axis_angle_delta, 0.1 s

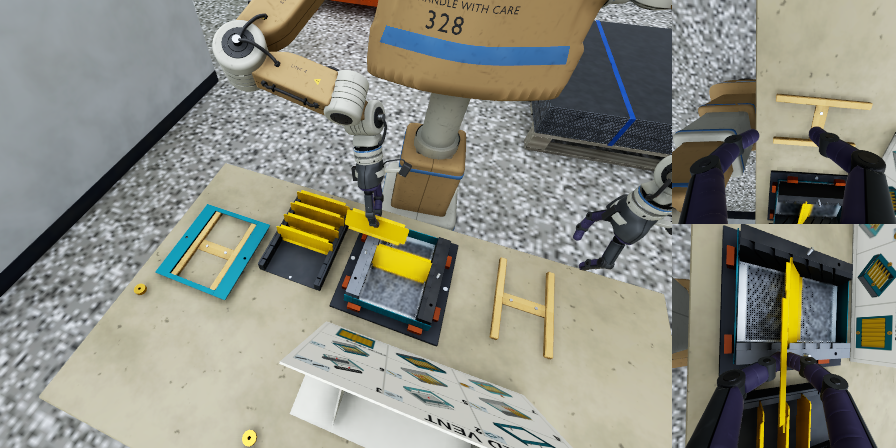R 346 -119 108, 38 26 -89, 92 -13 36, 0, tips 0 -5 145, 0 6 146. L 342 308 143, 0 -9 -100, 100 1 0, 55, tips 0 36 146, 0 -36 147. Base. Camera 798 -99 740, -55 -14 -82, -24 97 -1

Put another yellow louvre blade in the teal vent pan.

right position: -1.9 3.9 -0.3; rotation: -0.18 -0.98 0.00 12.7; thumb: 0.0 2.9 -2.0; index: 0.0 -4.0 -3.1
left position: 0.0 0.1 0.0; thumb: 0.0 0.0 0.0; index: 0.0 0.0 0.0
base: 0.0 0.0 0.0
